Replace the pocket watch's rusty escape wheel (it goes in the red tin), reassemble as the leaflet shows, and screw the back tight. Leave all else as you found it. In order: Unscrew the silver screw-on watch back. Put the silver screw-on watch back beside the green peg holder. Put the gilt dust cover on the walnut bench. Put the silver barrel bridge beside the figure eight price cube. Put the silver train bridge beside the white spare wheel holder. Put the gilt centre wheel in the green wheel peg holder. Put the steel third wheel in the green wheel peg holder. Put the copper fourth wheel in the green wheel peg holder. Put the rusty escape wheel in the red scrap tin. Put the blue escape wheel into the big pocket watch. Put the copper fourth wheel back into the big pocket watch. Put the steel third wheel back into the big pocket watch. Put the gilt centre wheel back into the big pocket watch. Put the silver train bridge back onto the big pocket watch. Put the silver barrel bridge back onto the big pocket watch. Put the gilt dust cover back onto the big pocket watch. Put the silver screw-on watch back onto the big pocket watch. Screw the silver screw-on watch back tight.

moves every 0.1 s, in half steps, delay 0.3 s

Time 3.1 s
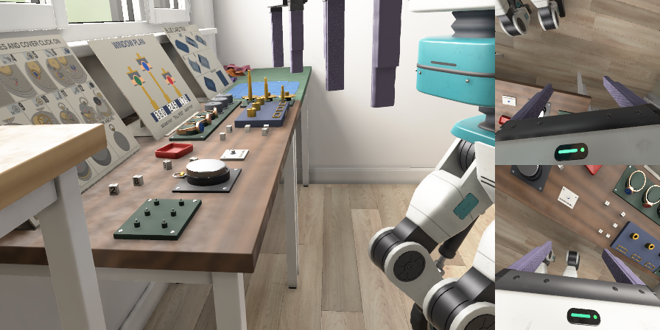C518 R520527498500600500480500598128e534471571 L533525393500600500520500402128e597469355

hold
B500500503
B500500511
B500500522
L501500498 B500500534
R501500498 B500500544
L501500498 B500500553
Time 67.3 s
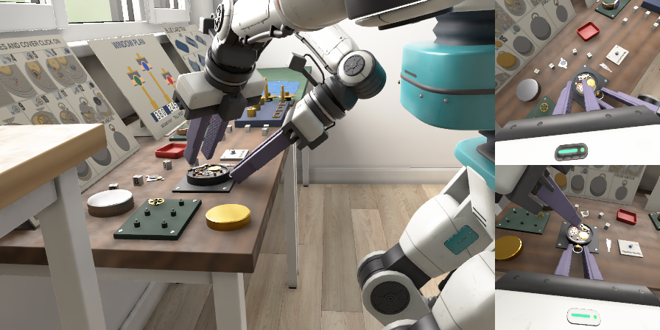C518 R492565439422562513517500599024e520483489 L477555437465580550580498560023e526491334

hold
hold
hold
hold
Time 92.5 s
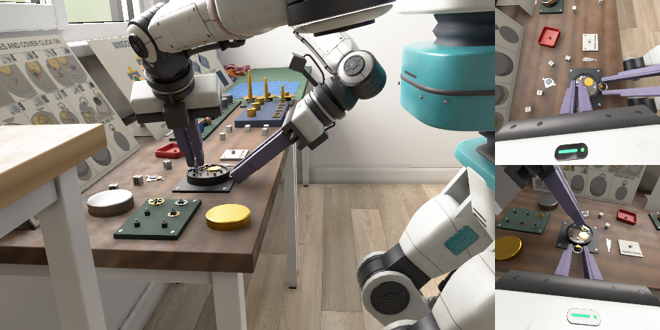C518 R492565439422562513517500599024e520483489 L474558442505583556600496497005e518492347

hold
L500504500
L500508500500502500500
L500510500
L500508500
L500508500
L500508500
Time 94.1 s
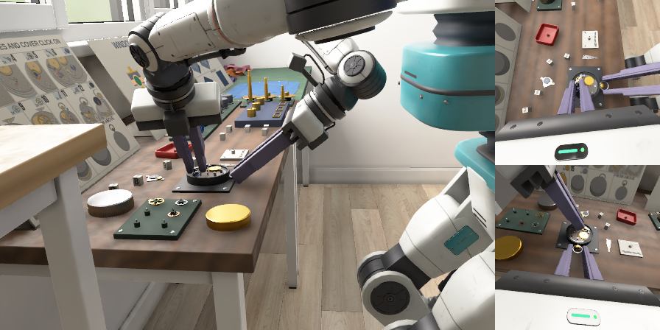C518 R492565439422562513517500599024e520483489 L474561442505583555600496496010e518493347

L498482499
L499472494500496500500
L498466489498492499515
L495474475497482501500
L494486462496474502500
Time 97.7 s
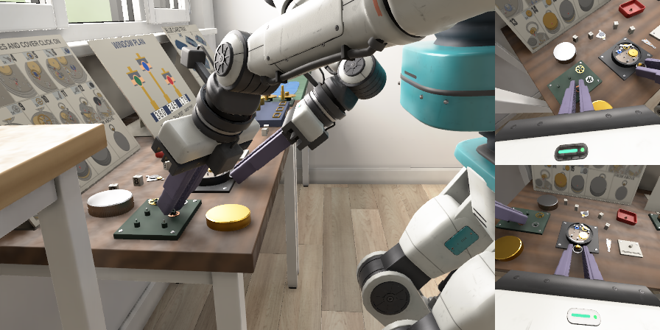C518 R492565439422562513517500599024e520483489 L468563402452576543567500574009e546489317

hold
hold
L500500500500500500503
L500500500500500500503
L500500500500500500503
L500500500500500500495
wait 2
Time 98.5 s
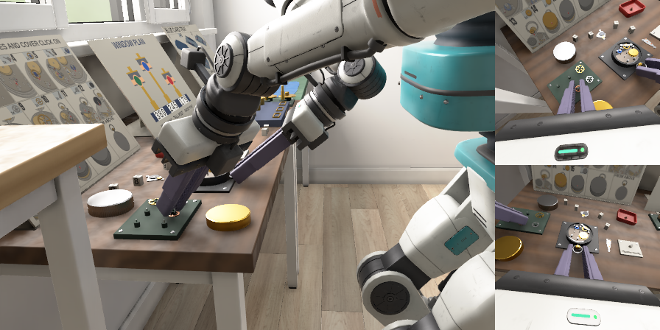C518 R492565439422562513517500599024e520483489 L468563402452576543567500574012e546489318

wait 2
L500486500
L499472502
L500460510
L504454522498500499500
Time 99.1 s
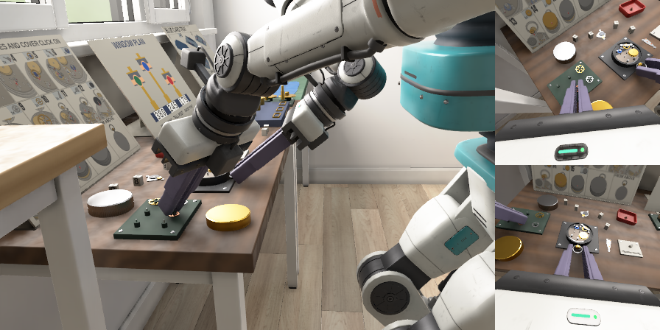C518 R492565439422562513517500599024e520483489 L468563402452576543567500574006e546489318

L507468551498502496500
L509484579
L514496594499504497500e438500542
L514500597499504497500
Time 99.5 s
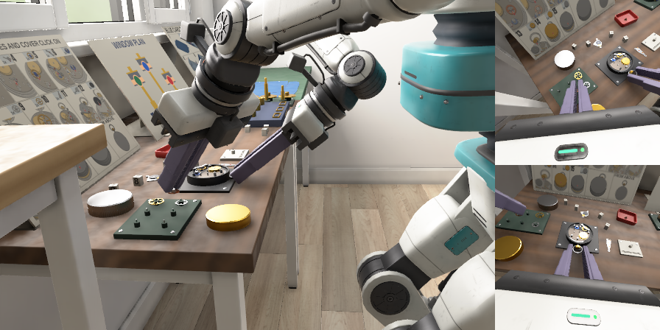C518 R492565439422562513517500599024e520483489 L469554406452577543567500574006e546487318

L514500594498504496500
L513502584499504497500
L510510564498504499500
L506522545
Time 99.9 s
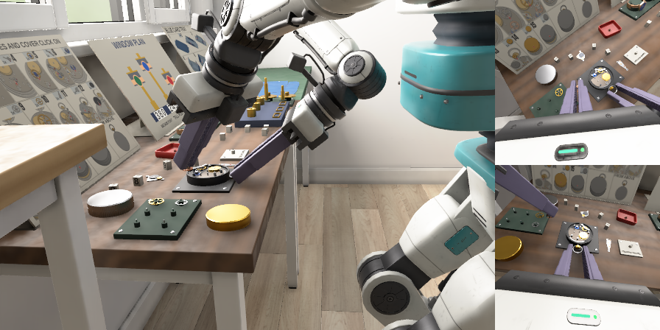C518 R492565439422562513517500599024e520483489 L471553423455578543569499573006e533488327

L503524524
L503520507
L502512501
hold
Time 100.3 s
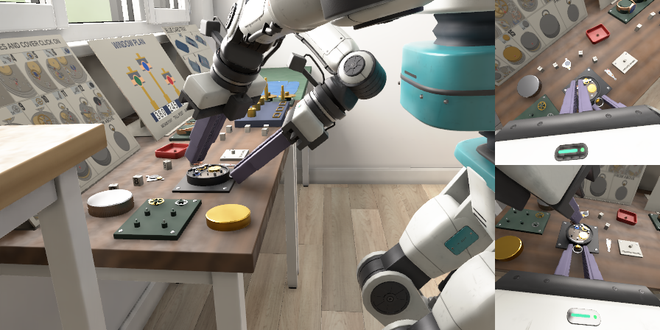C518 R492565439422562513517500599024e520483489 L474556439458580543570499571006e523491338

hold
hold
hold
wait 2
L500504500
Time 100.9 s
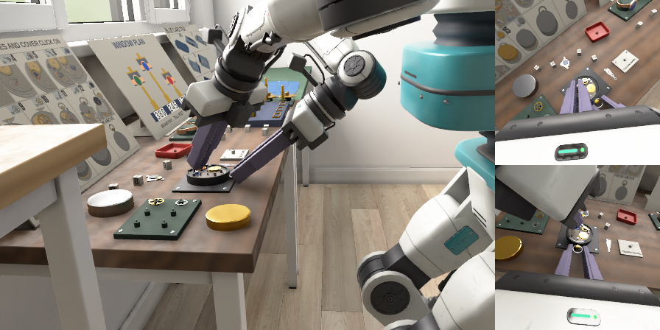C518 R492565439422562513517500599024e520483489 L474558439457579543570499571006e523492339

L501506498
L501508498e499498502
L500508500e499498502
L500508500
L501510498
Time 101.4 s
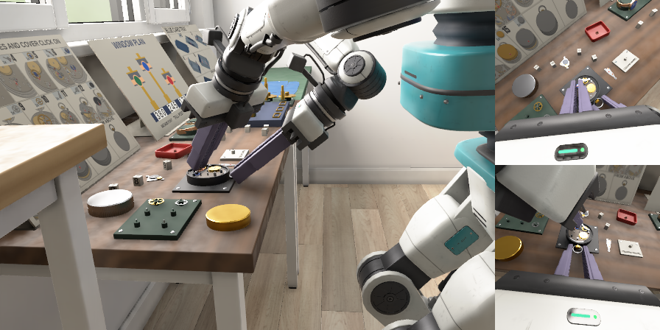C518 R492565439422562513517500599024e520483489 L474559439457579543570499571006e523493339

hold
L500502500
hold
hold
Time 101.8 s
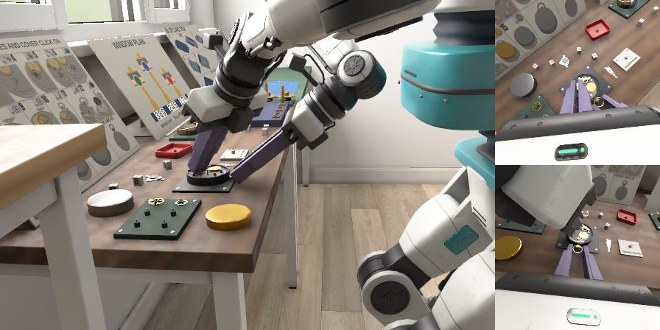C518 R492565439422562513517500599024e520483489 L474561439457579543570499571006e523493339

L500500500501500498505
hold
hold
hold
hold
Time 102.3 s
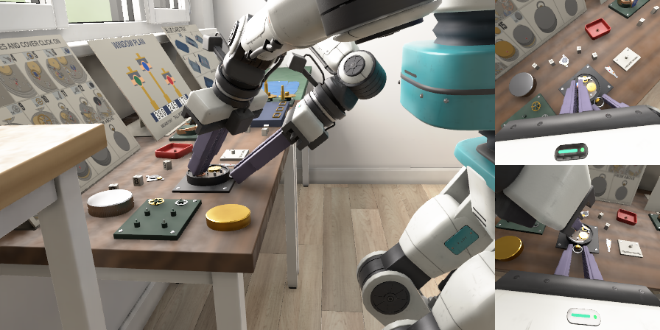C518 R492565439422562513517500599024e520483489 L474561439458580544570498571006e523493339

hold
L500496500
L500488500
L499476497499502502500
L498466489
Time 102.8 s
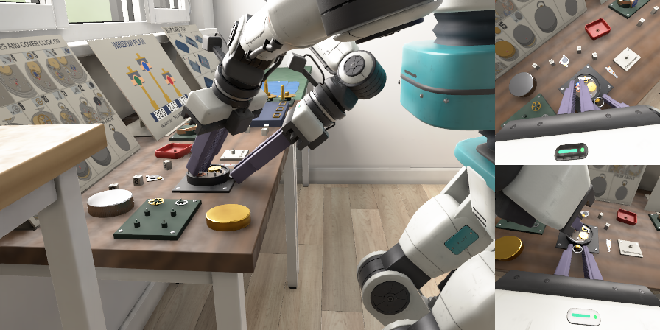C518 R492565439422562513517500599024e520483489 L474561439458580544570498571010e523493339

L494468462502506501517
L491482428503512502500
L487494409502514504500e564478434
L487498409502514504500
